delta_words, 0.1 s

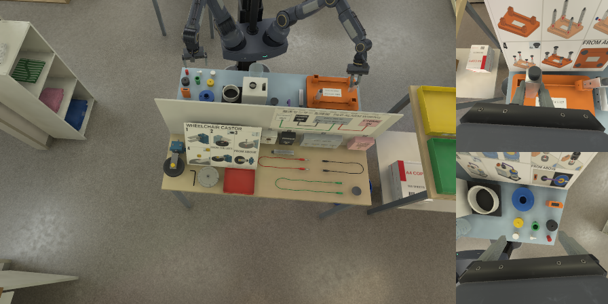R -204 1316 1062, 0 100 0, -99 0 -12, 110. L 734 1376 951, 2 83 -55, -99 10 11, 25. Base. Camera 1570, -1 93 36, 100 1 0

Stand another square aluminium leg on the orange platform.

R right 0 L right 33 down 12 near 24 tipnear 8 ccw 1 tipleft 1 close 25 B500500500
